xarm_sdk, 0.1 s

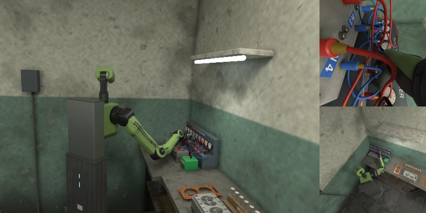R 637 -489 920, 34 -76 -56, 94 30 16, 0, tips 14 38 105, 18 60 109, 7 45 62, -10 43 56. Base. Camera -1015 -1002 1513, 87 46 -16, 48 -88 5
arm.set_servo_cartesian([636.7, -488.7, 920.2, 164.2, 54.3, 94.8])
arm.set_gripper_position(0)
arm.move_thumb(13.7, 37.6, 105.1)
arm.move_index(17.9, 60.0, 109.2)
arm.move_middle(6.6, 45.1, 62.5)
arm.move_ring(-10.0, 42.8, 55.9)
base.move(0.0, 0.0, 0.0)

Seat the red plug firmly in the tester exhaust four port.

arm.set_servo_cartesian([635.7, -493.1, 904.2, 165.6, 53.7, 95.6])
arm.move_thumb(22.0, 63.1, 86.1)
arm.move_index(25.1, 30.6, 86.0)
arm.move_middle(6.6, 44.9, 62.9)
arm.move_ring(-9.9, 42.8, 55.9)
